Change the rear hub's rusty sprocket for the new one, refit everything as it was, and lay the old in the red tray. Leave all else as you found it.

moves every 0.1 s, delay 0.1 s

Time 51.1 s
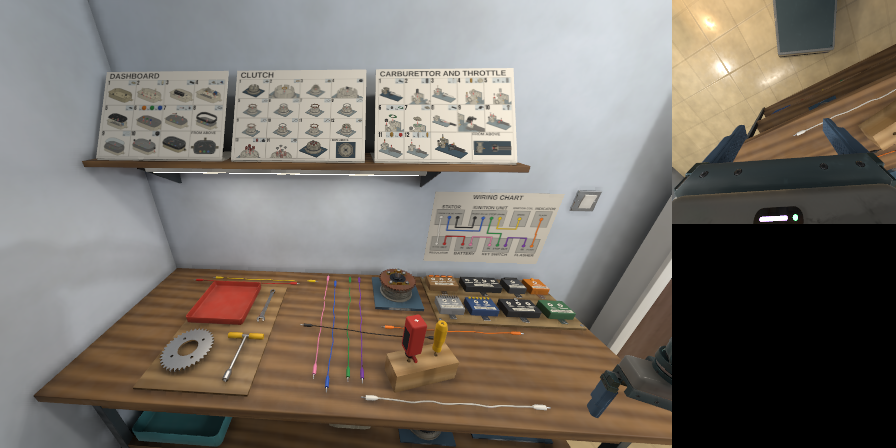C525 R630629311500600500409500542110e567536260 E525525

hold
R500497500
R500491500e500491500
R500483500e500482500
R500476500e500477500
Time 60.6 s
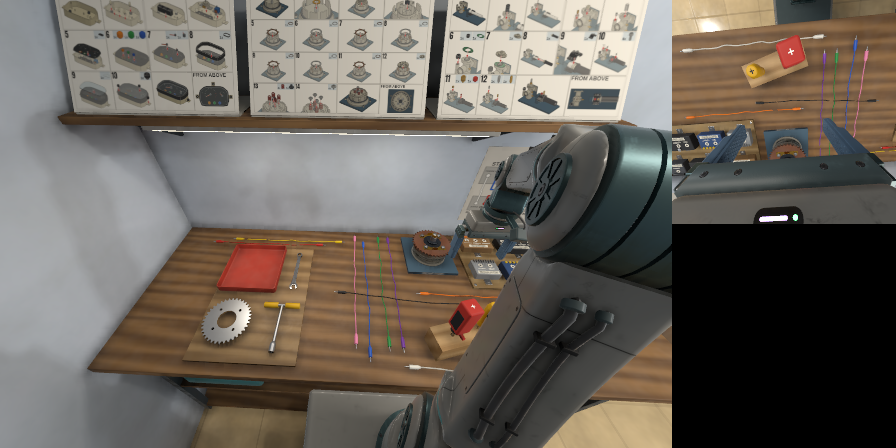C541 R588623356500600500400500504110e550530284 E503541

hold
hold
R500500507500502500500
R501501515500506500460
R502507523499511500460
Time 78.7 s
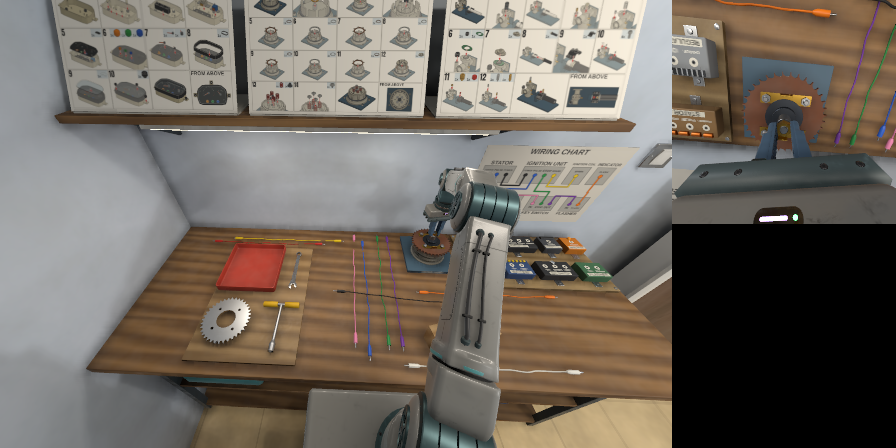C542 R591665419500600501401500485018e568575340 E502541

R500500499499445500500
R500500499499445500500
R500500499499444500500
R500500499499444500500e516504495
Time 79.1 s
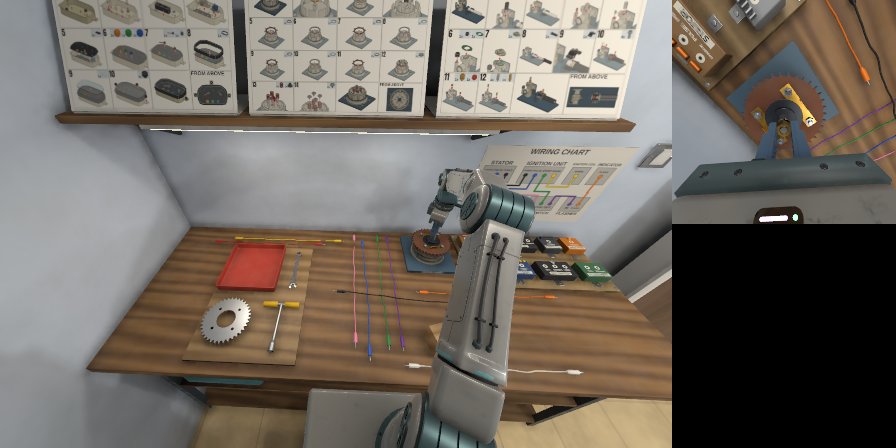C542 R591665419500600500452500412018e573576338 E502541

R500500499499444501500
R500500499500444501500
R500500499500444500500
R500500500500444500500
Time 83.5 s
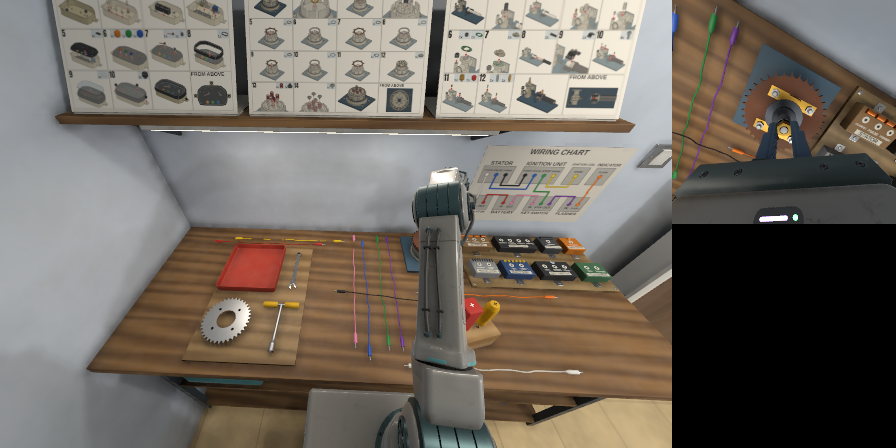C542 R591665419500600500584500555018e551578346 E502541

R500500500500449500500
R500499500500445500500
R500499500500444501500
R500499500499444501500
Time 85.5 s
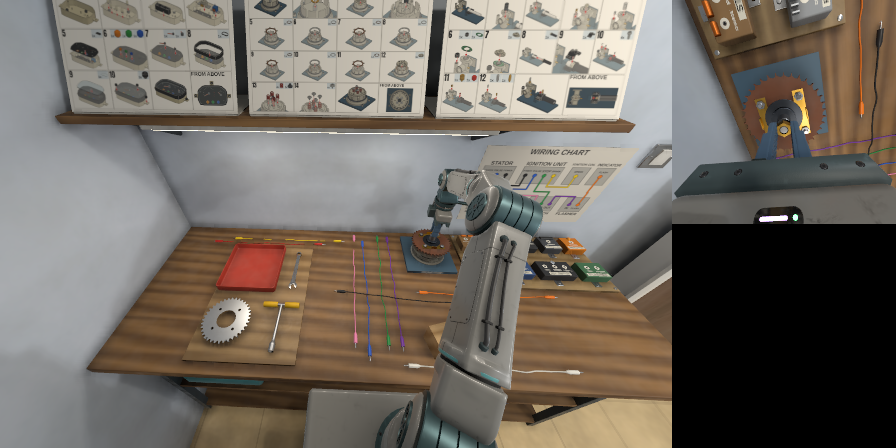C542 R591665419500600500482500402018e576577337 E502541

R500500499499444500500
R500500499500444500500
R500500500500448500500
R500500500500467500500
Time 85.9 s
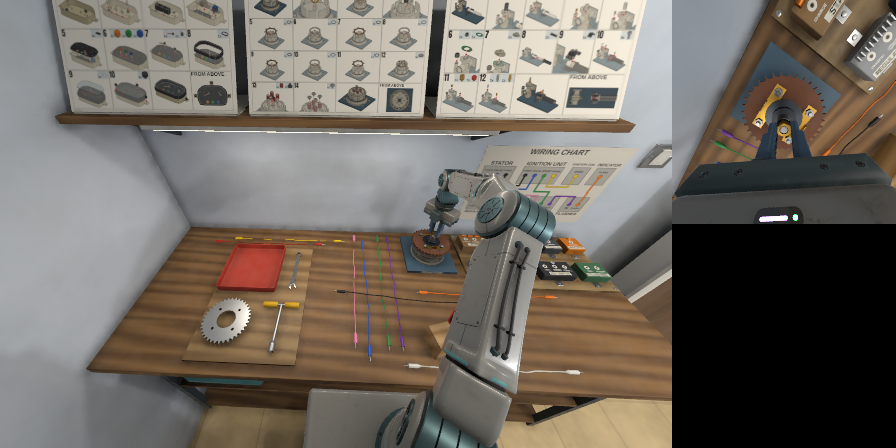C542 R591665419500600500568500426018e581578336 E502541

hold
hold
hold
R500500500500502500510
R500500500500506500509
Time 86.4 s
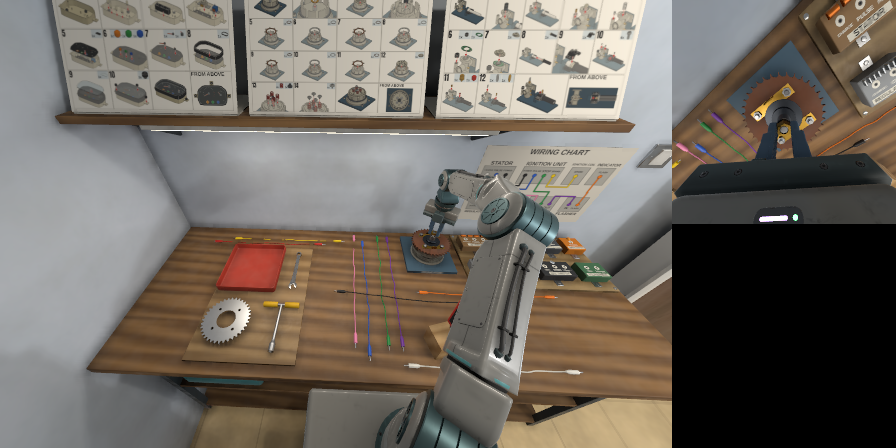C542 R591665419500600500581500441018e582579335 E502541

R500500500500516500500
R500499500500527500500e498500501
R500499500500540500500
R500500500500551500500
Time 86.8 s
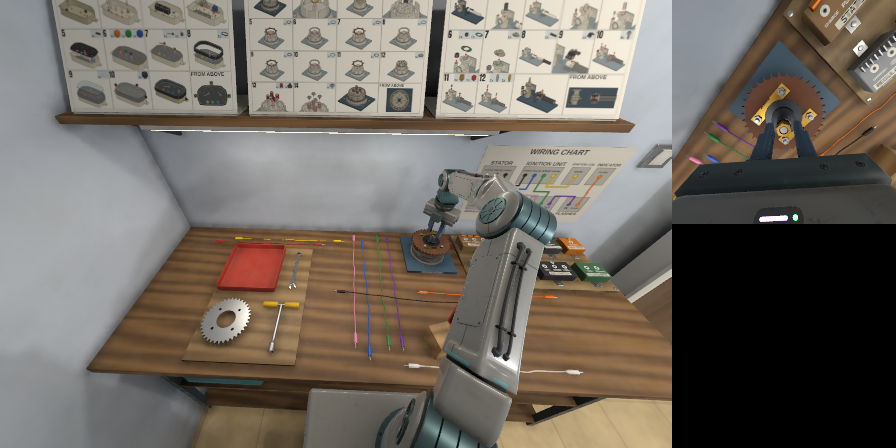C542 R591665419500600500570500428027e581579335 E502541

R500500500500555500500
R499500500500556500500
R500500500500556500500
R500500500500556500500
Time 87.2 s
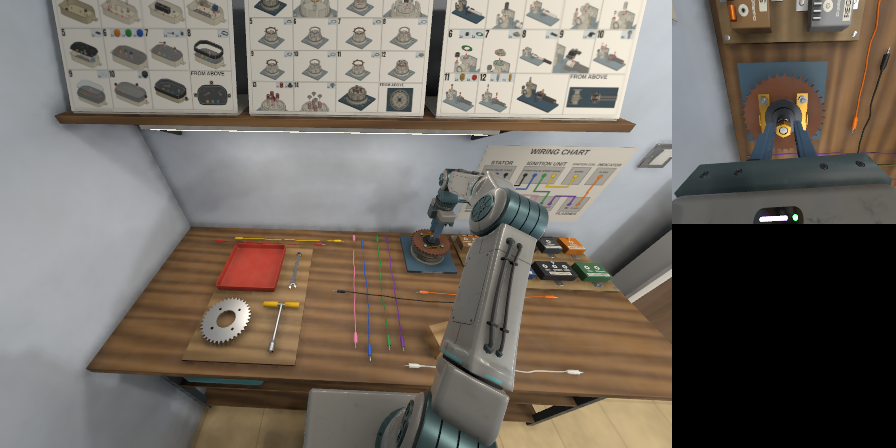C542 R591664419500600500503500400027e577577337 E502541

R500499500500556500500
R500499500500556500500
R500500500500556499500
R500500500500555499500
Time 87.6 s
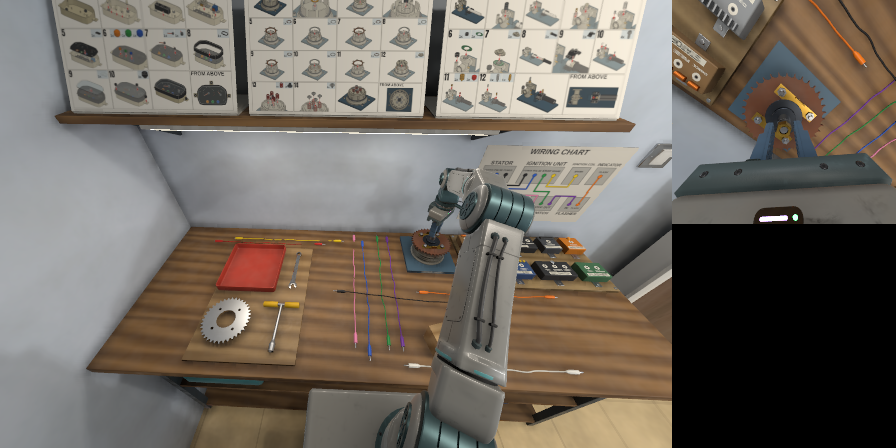C542 R591664419499600500421500438027e572576338 E502541

R500500499500555500500
R500500499500556500500
R500500500500556500500
R500500501500556500500
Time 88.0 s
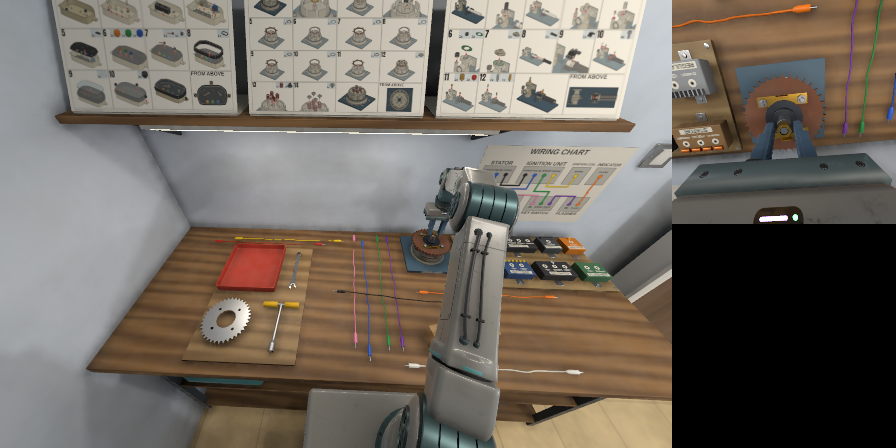C542 R591664419500600500401500516027e567575340 E502541

R500500500500556500500
R500500500500556500500
R500500500500556500500
R500500500500556499500
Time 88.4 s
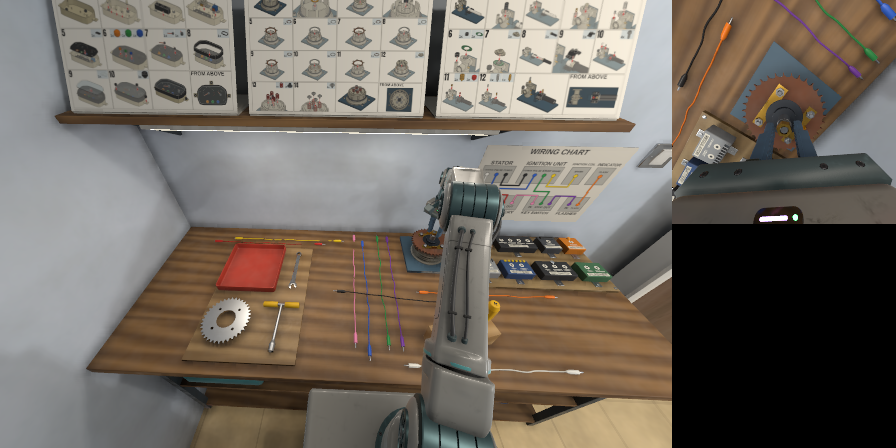C542 R591664419500600500445500584027e561575342 E502541

R500500499500556499500
R500500499500555500500
R500500500500555500500
R500500501500554500500
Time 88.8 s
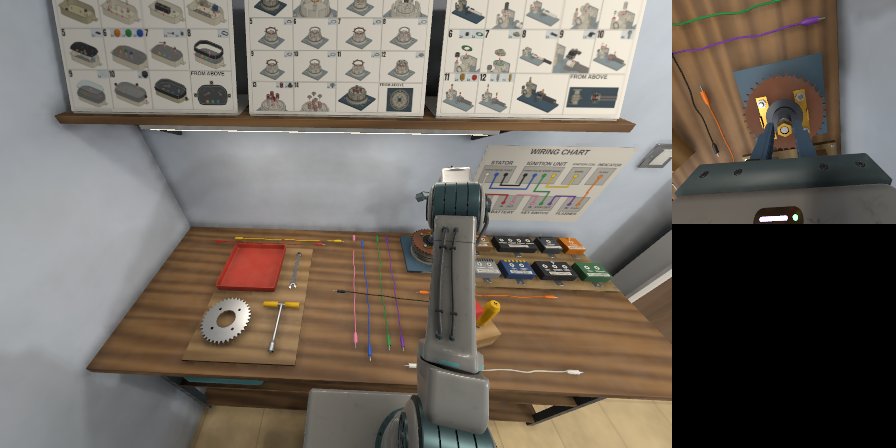C542 R591664419500600500524500597027e556576344 E502541

R500500500500547500500
R501500499500538499500
R500500500500530499500
R499500500500522500473
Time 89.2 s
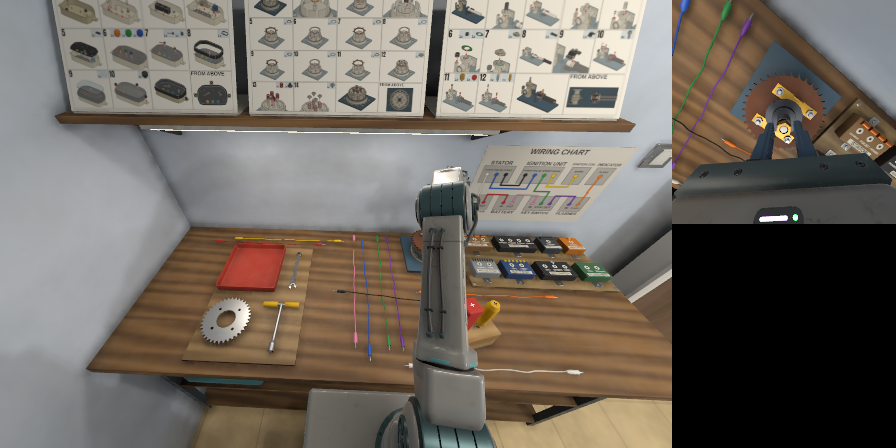C542 R591664419499600500577501564027e552578346 E502541

R500500500
R500500500500498500500
R500500500500485500500
R500500500500473500500
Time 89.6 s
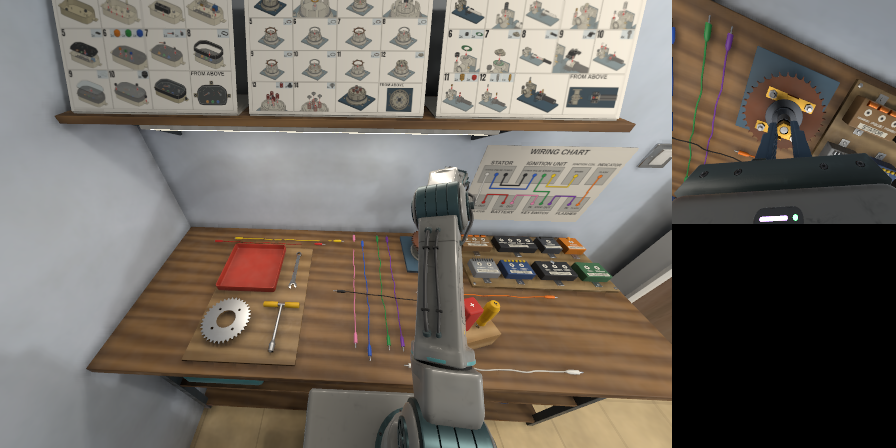C542 R591664419500600500590500544018e551578346 E502541

R500500500500459500500
R500500499500449501500
R500500499500445501500
R500500499500445501500
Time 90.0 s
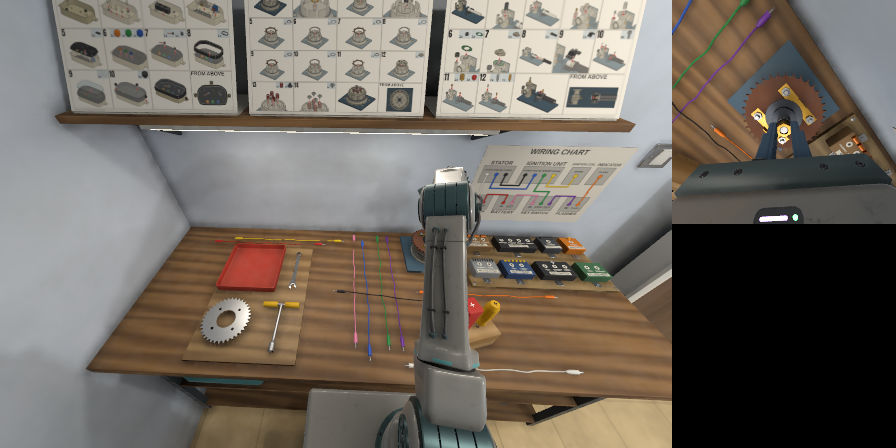C542 R591664419500600500553500585018e554577345 E502541

R500500499500445500500
R500500500500444500500
R500500499499444501500
R500500499499444501500
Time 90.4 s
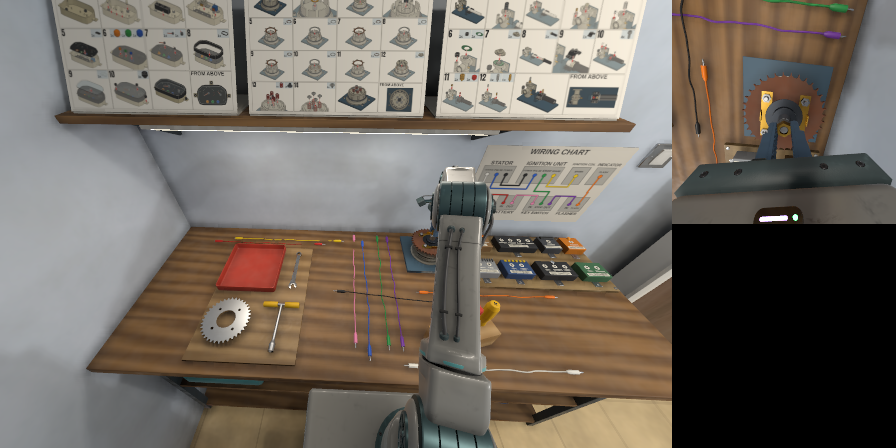C542 R591664419500600500474500597018e559575343 E502541

R500500499500444500500
R500500499500444500500
R500500499499444500500
R500500499499444500500
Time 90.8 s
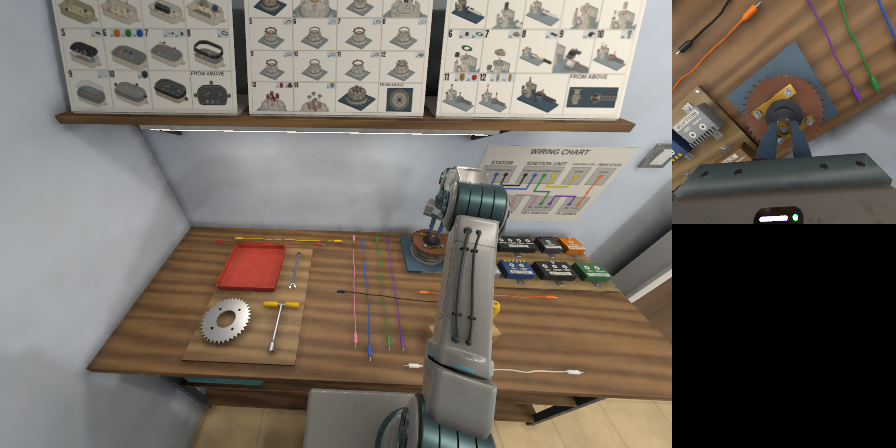C542 R591664419500600501411500546018e564575341 E502541

R500500499499444500500
R500500499499444500500
R500500499499445500500
R500500499499445501500
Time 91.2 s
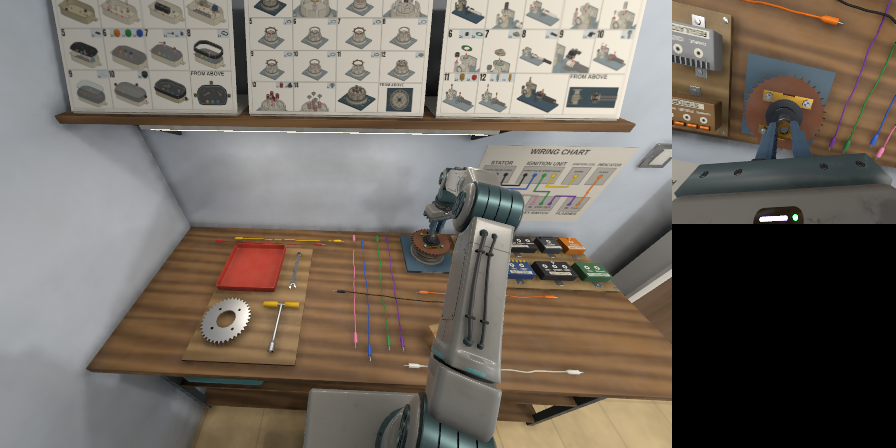C542 R591664419500600500406500465018e570575339 E502541

R500500499500444501500
R500500499500444500500
R500500499499444500500
R500500499499444500500
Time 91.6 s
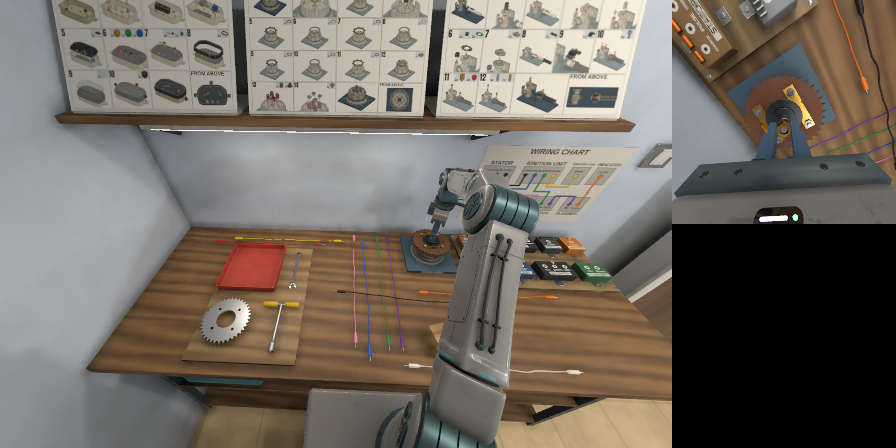C542 R591664419500600500452500412018e575576337 E502541

R500500499500444500500
R500500499500444501500
R500500499499444500500
R499500499499448500500
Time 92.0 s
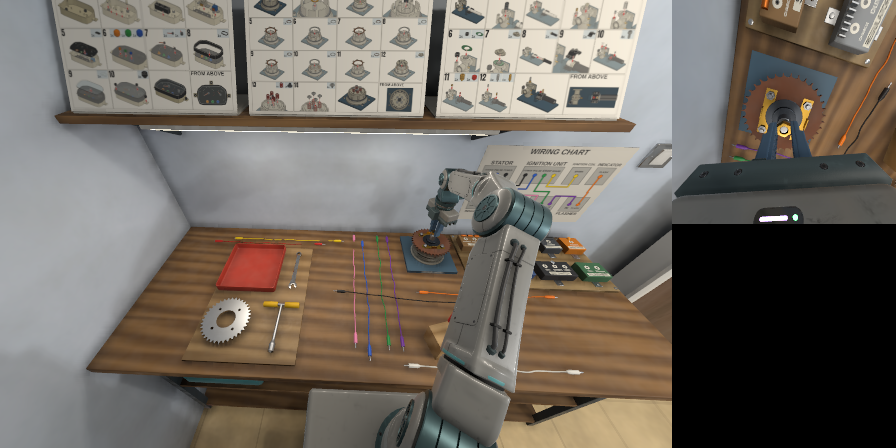C542 R591664419500600501542500409018e580577336 E502541

R500500500500467500500
hold
hold
hold
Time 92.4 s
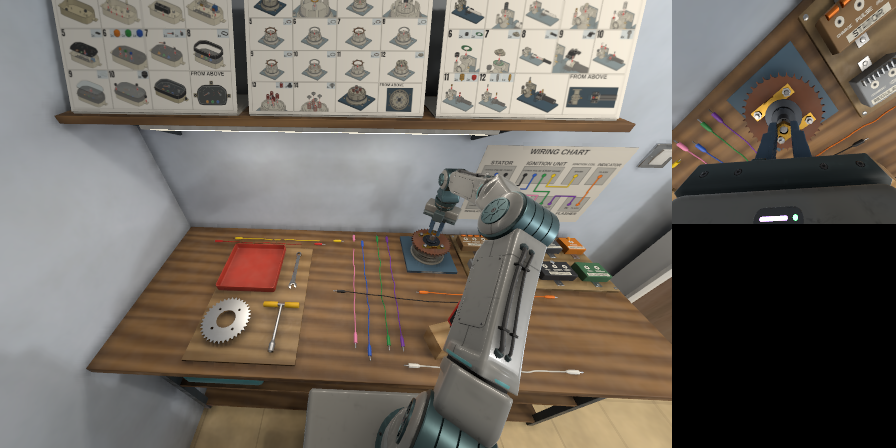C542 R591664419500600501581500441018e582579335 E502541

R499492500
R498485500
R491481499500502500500
R481484499499505500500
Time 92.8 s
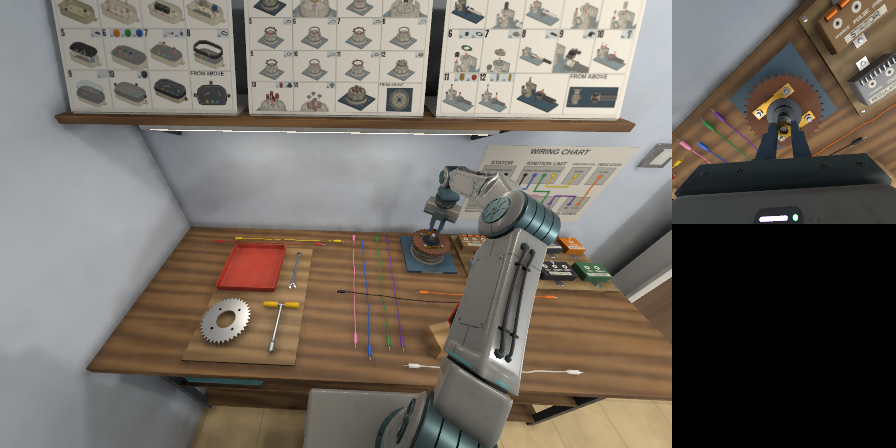C542 R591661419500600501580500441018e582577334 E502541

R466490500499511500500
R455496500500517500500
R448501500500523500500e479488502
R446505500500528500500e476490505
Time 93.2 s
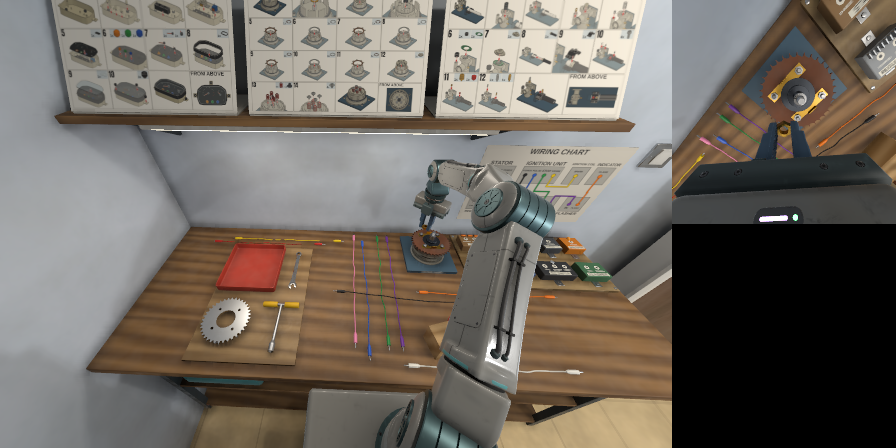C542 R578656419500600500570500429018e575572334 E502541

R446509500500532500500
R446512500500535500500
R446514500500538500500
R448515500501540500500
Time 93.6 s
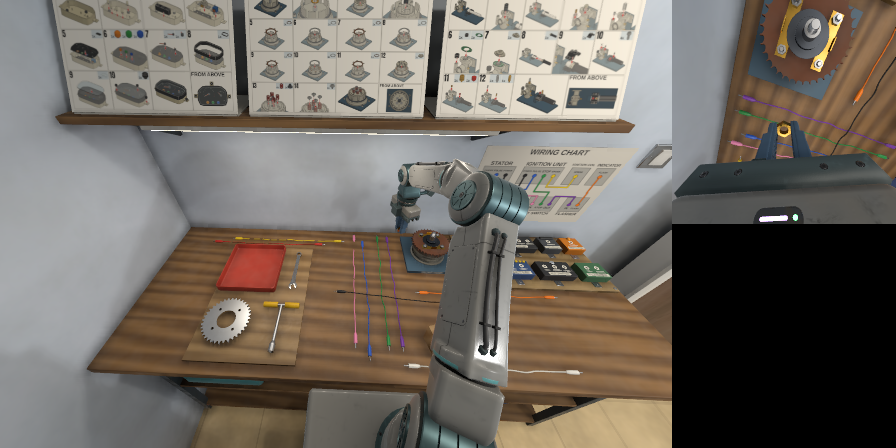C542 R555660418500600500531500405018e564569337 E502541

R448517500501541500500
R448520499500541500500
R450523499500539500500
R451525500500537500500
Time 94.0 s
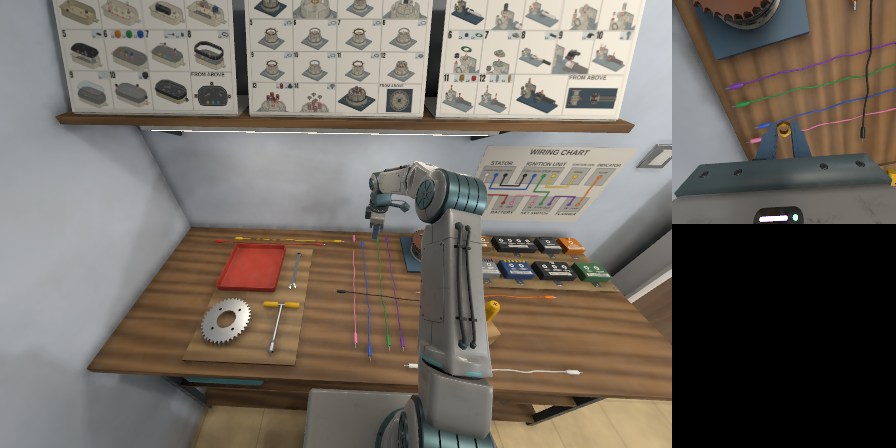C542 R532668418500600500472500404018e548569341 E502541

R453528499501534500500
R456531499501531500500
R464535499500526500500
R472536500500521500500
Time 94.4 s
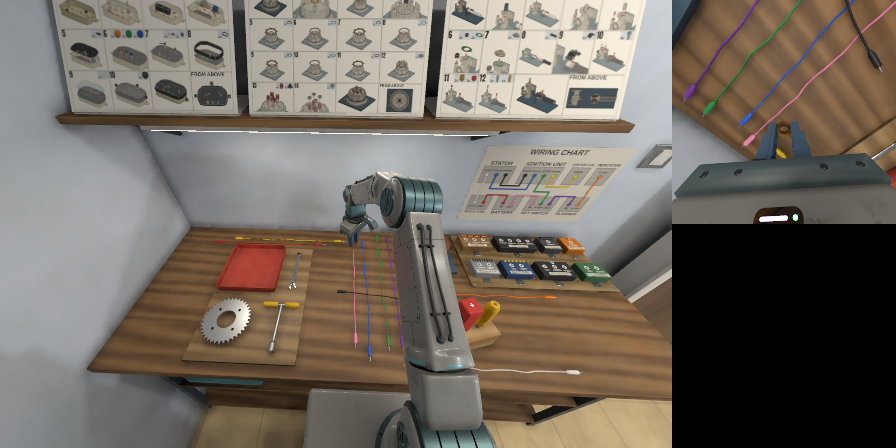C542 R512680417500600500429500430018e533575345 E502541

R483532500500514500500
R492524500501508501500
R498517500501504501500
R500511500
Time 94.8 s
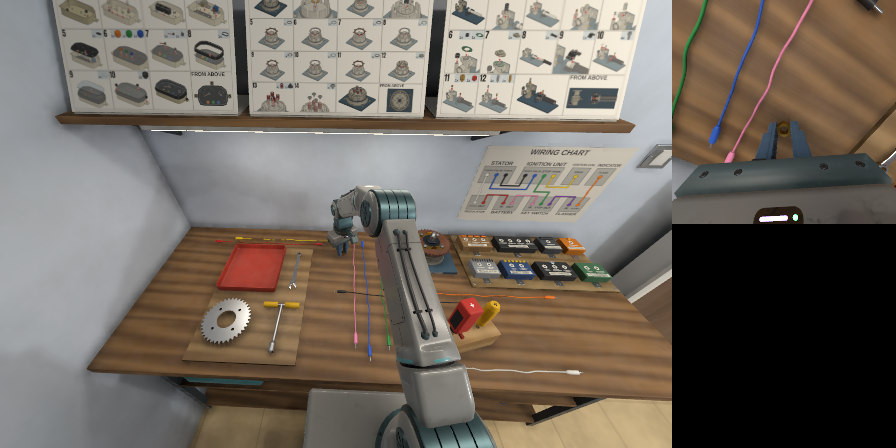C542 R504693417500600500415500448018e526584348 E502541

R500506500
hold
hold
R500503500500500500515
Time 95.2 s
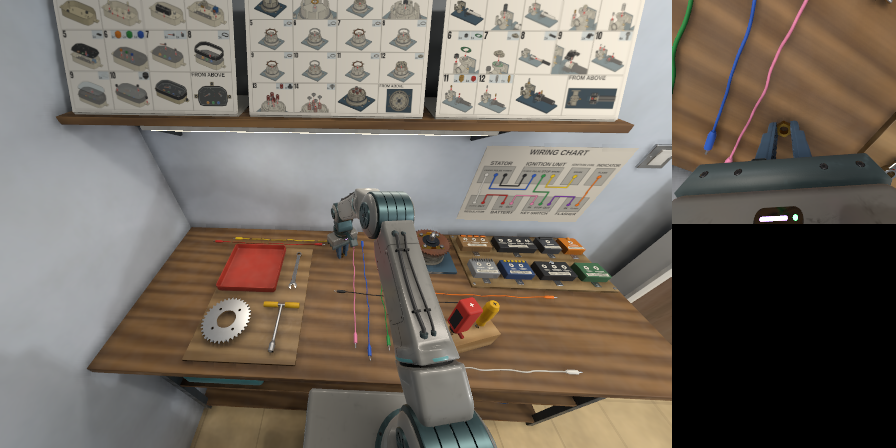C542 R503696417499600500414500449018e526585349 E502541

hold
hold
hold
R501498500
R501491500
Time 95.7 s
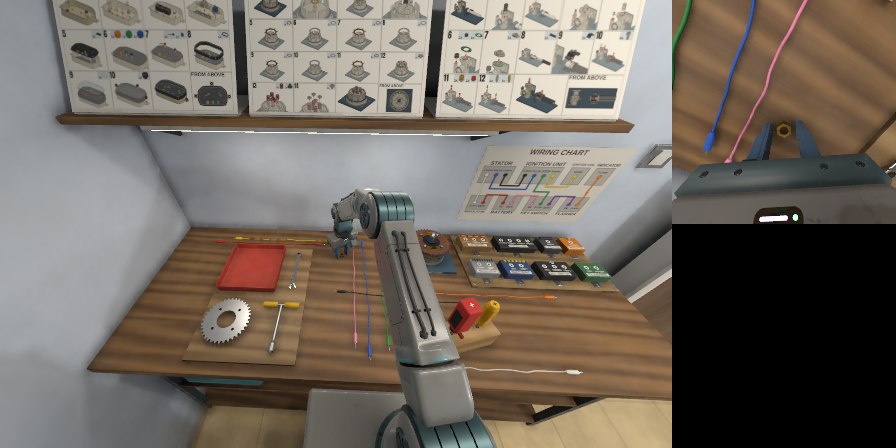C542 R503696417499600500414500449033e526585349 E502541

R504480500
R511470500500501500500
R521466500500503500500
R531465500500505500500
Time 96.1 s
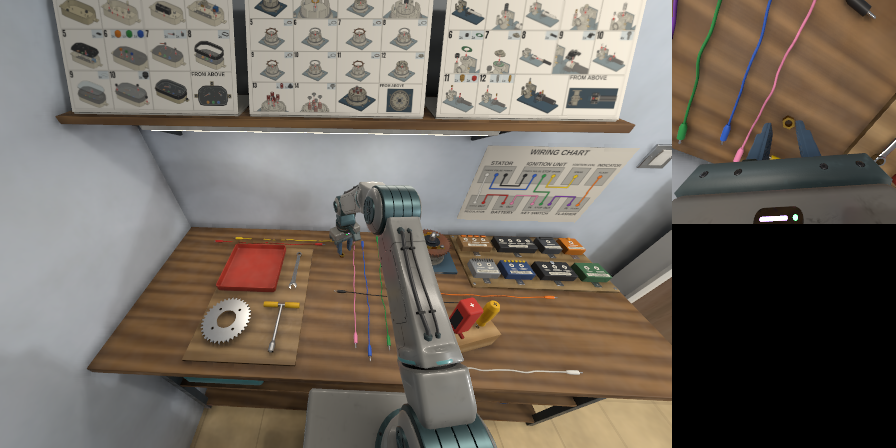C542 R507687417499600500413500450033e527580347 E502541

R539467500499507500500
R544471500499508500500
R546475501500509500500
R547477501500511500500
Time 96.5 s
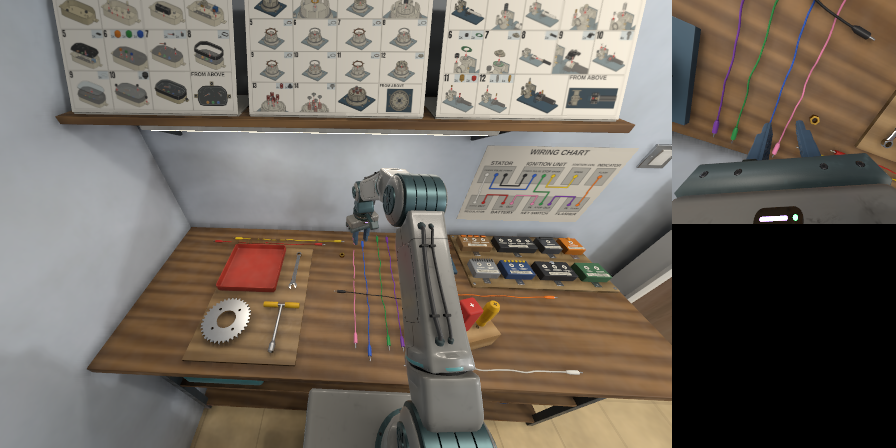C542 R521675418499600500409500458033e536571343 E502541

R548480500500512500500
R549482500500512499500
R550484500499512500500
R550484501500512500500
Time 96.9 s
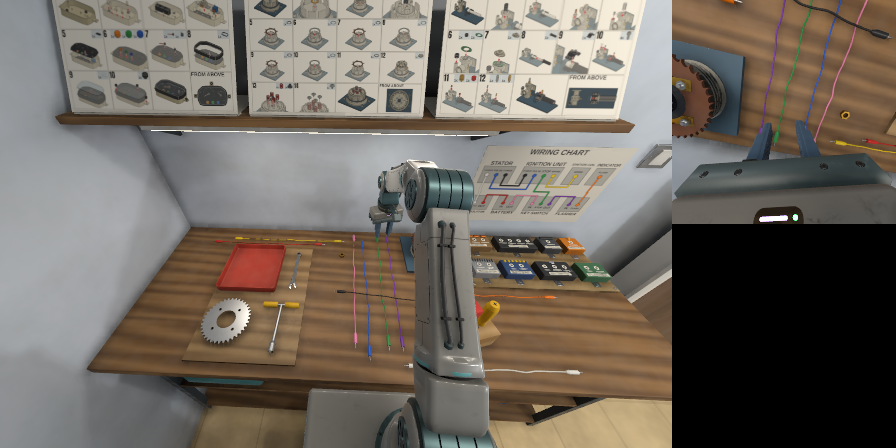C542 R544665418500600500403500476033e544567339 E502541

R551487500500512500500
R550488500500512500500
R551491500500511500500
R552493500500510499500
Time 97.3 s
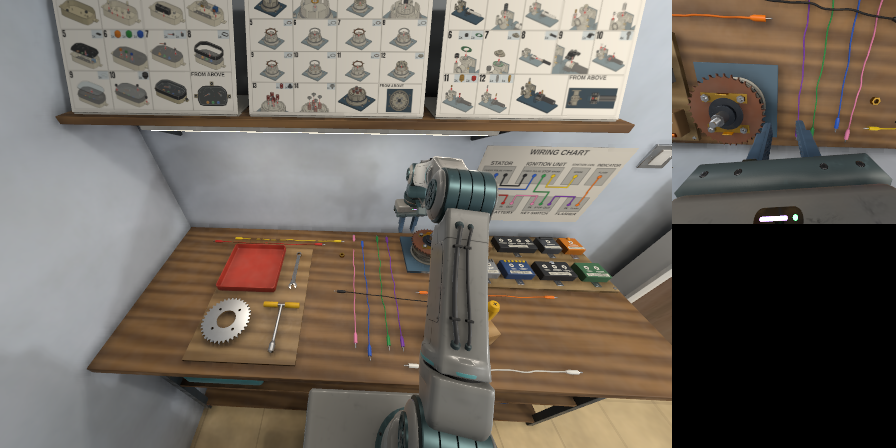C542 R566659419499600500400499493033e553566338 E502541

R550497500500508500500
R545501500500507500500
R536508500500505500500
R524514500500503500500
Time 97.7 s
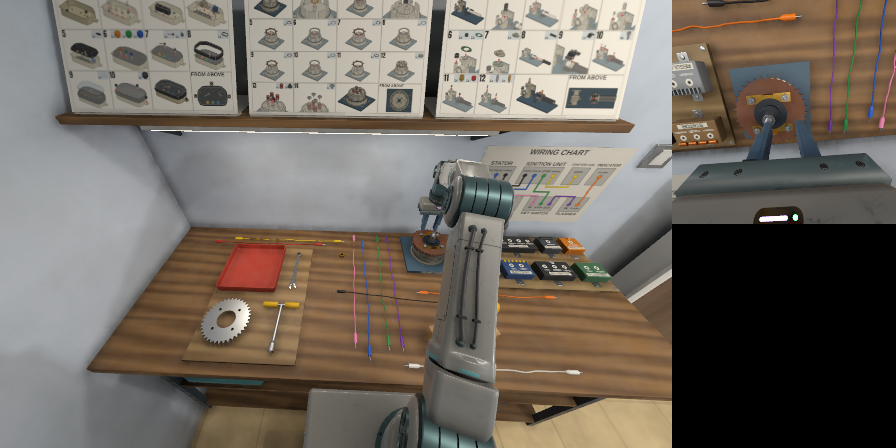C542 R586658419500600500400500505033e562570339 E502541

R512519500
R505521500500501499500
R501520500
R499516500
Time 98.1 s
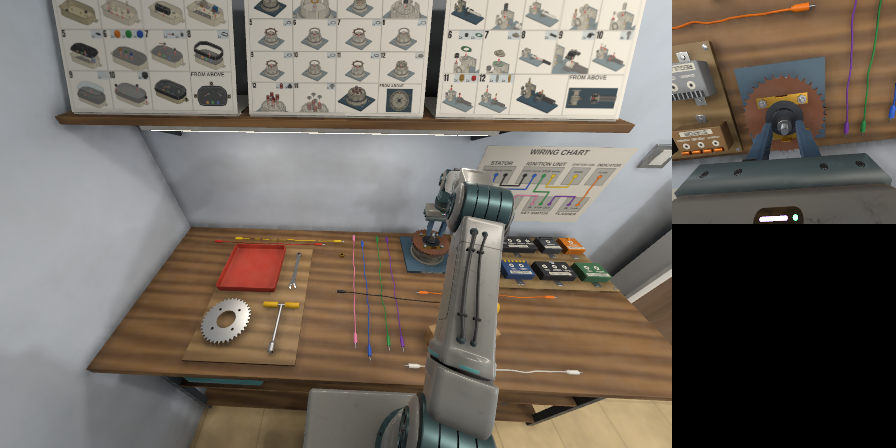C542 R591667419500600500400500508033e566575341 E502541

R500511500
R500504500
hold
hold
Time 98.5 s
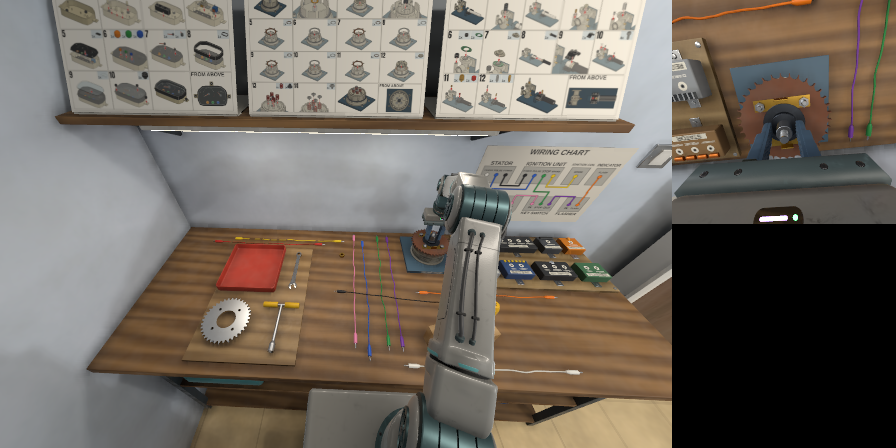C542 R591670419500600500400500507033e566577342 E502541

hold
R500500500500500500467
hold
hold
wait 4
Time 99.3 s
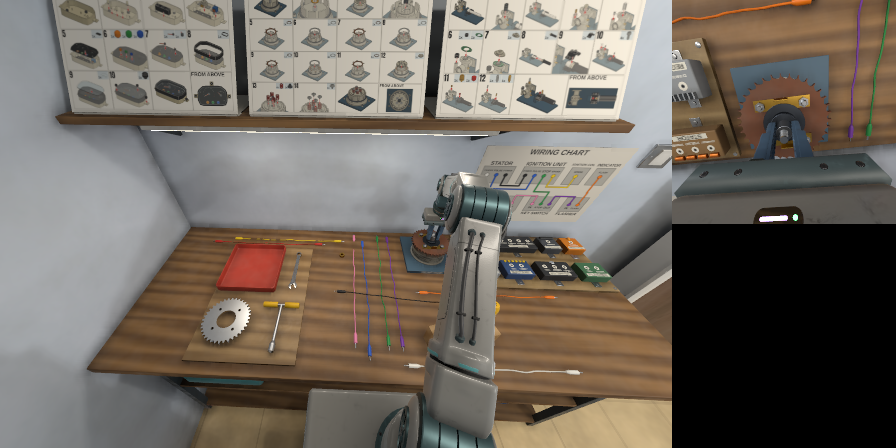C542 R591670419500600500400500508021e566577342 E502541

hold
R500499500
R500492500
R500484500
R500476500
R499472500
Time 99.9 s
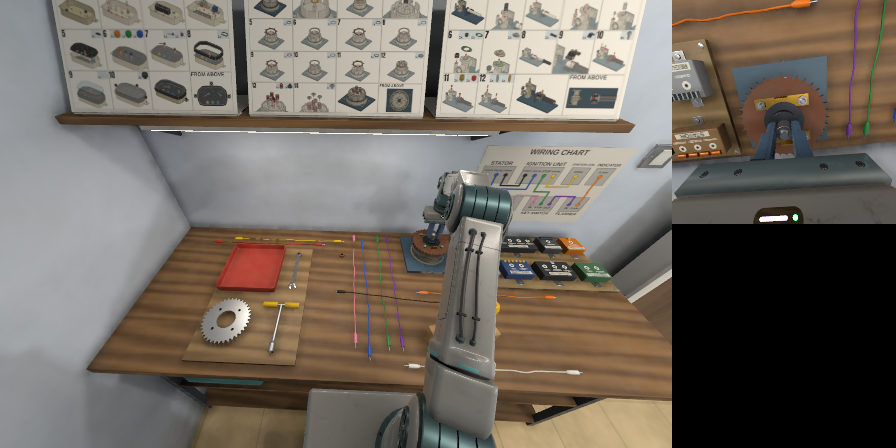C542 R591667419500600500400500507021e566576341 E502541

R494474501
R486478501
R473485501500502500500
R461490502500503500500
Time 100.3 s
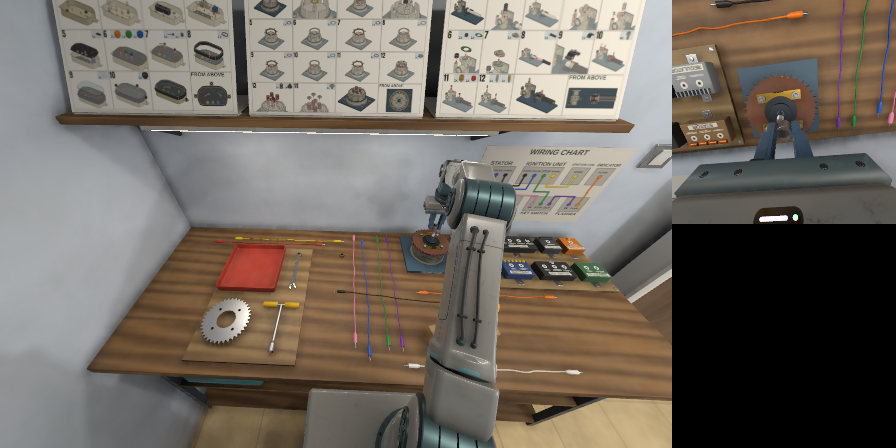C542 R589658419500600500400500507021e564571339 E502541

R452497502500504500500
R449501503500505500500
R448505502500506501500
R448506502500507501500
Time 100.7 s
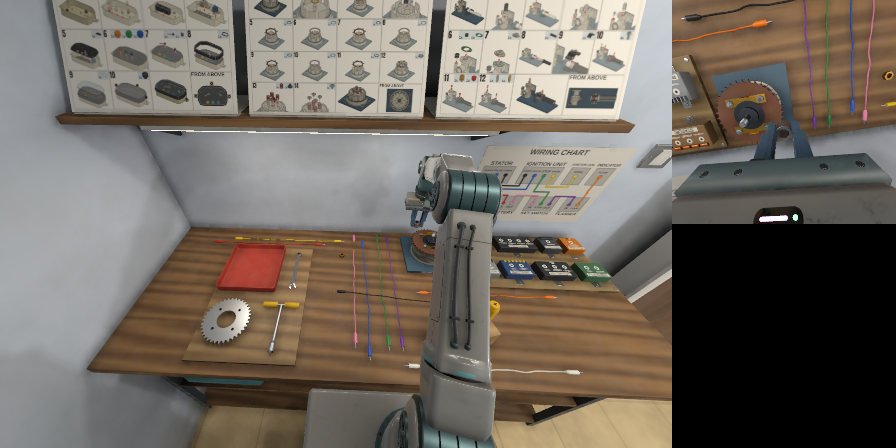C542 R569655420500600500401500513021e554567338 E502541

R448508502500508500500
R448510501500508500500
R449512501500508500500
R450514501500509500500
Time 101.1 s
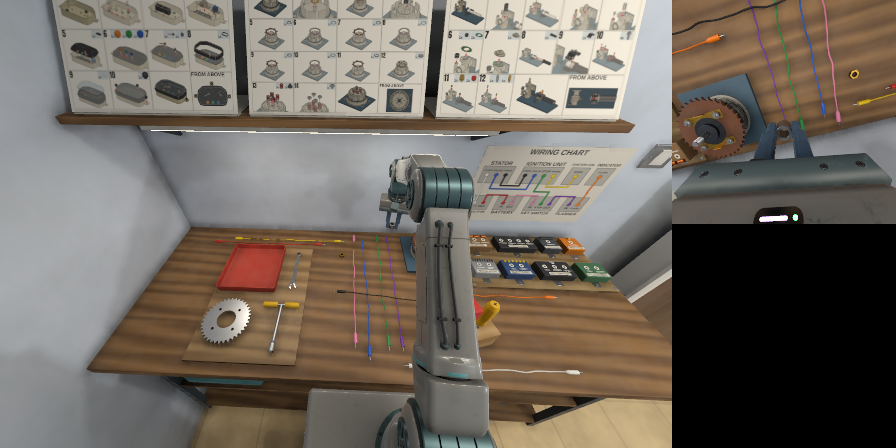C542 R547658420500600500403500524021e543566339 E502541

R450515501500509500500
R450516500500509500500
R450517500500509501500
R451519500500509501500
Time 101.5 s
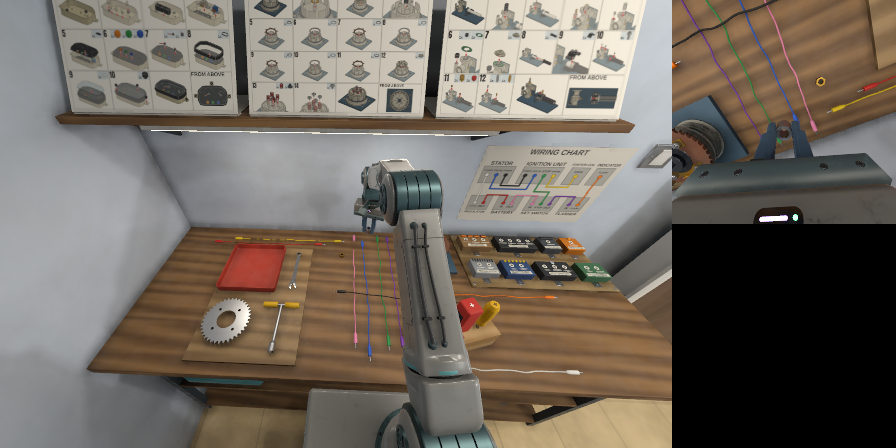C542 R525664420500600500407500537021e531569341 E502541

R452521500501508500500
R453524499501507500500
R455527499500507500500
R459530499500506500500
